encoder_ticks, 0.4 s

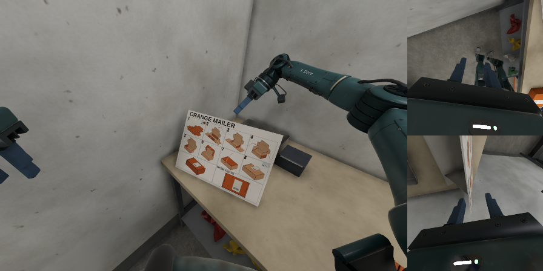R joints 99 45 -95 52 -45 87 -44, 586 -275 1167, 3 66 -75, -80 47 38, 46. L joints 129 65 -104 116 -66 102 -127, 365 284 1210, 0 -1 -100, 3 -100 1, 40. Torso joints 484. Base. Camera 114 -20 1427, 78 -19 -60, -24 -97 0
3178,2555,963,2643,1539,3040,1549,46,3512,2789,864,3369,1295,3204,602,40,484,0,0,2048

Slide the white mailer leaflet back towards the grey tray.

3169,2506,945,2537,1549,3068,1655,46,3511,2789,864,3368,1295,3205,600,40,484,0,0,2048
